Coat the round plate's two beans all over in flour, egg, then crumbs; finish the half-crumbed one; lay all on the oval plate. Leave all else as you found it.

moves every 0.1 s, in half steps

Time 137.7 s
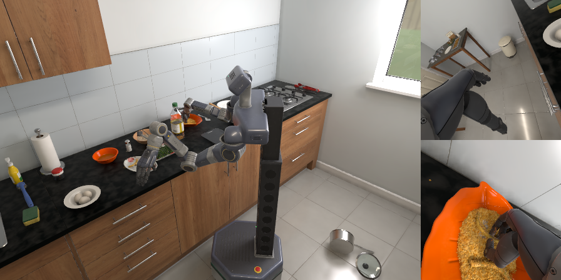C530 R432744754500600500458500591000t517535607i519556608m506544574r490540566l479539559e514704696 L410697514498600502548499588096t515512623i521394624m504394625r487393622l472396602e460710557

Rt500502499i500497499m500500499r500500499l500500499
Rt501504498i501496498m500500497r500500497l500500497
R504490498l501500497
R504478496m500500497r500500497
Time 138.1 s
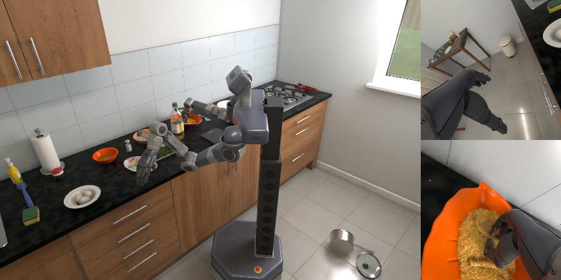C530 R432743754500600500458500591000t518535606i519556608m506544572r490540563l479539557e514704696 L410697514498600502548499588096t515512623i521394624m504394625r487393622l472396602e460710557

R505478490m500500497r500500497l501501497
R511492481500496502500i500496498m500500497
R511508483m500500497r500500497
R508516492500498500500m500500497r500500497l500501498
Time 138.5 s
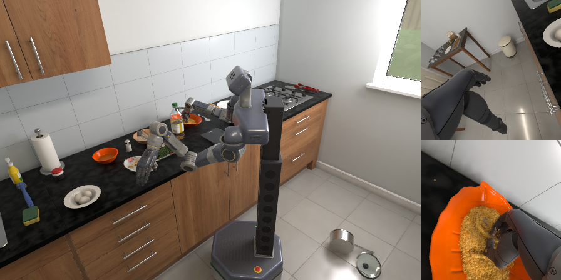C530 R434743751500600500457500590000t518536606i519555607m506544568r491540560l479540554e517706696 L411697514498600502548499588096t515512623i521394624m504394625r487393622l472396602e460710557

R504512496
R504506496t500504498m500500497r499501498
R506502494
R508502492
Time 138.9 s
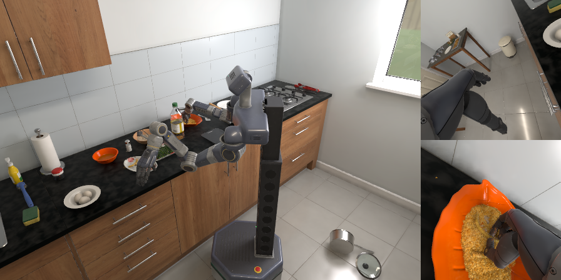C530 R434744750500600500456500590000t518536606i519555607m507544565r490541558l479541553e518707695 L410697513498600502548499588096t515512623i521394624m504394625r487393622l472396602e460710558

R502502500
R491502513m500501499r500502499l500501499
R481502519
R477498521
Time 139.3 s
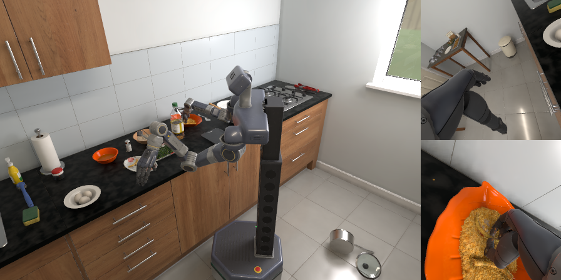C530 R432745753500600500456500590000t517536606i519555607m507545564r490542557l478542552e515705695 L410697514498600502548499588096t515512623i521394624m504394625r487393622l472396602e460710558

R485486515
R496470504
R502448498e499474512
R502428496
